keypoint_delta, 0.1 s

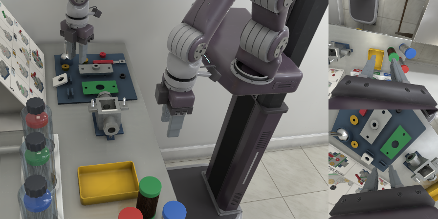R -193 693 1026, 0 100 0, 91 0 -41, 31. L 99 584 628, 0 100 0, 25 0 -97, 43. Base. Camera 1698, 9 65 76, 99 -14 0

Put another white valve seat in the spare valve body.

R472500516497501526507499470 L500500500 B500500500
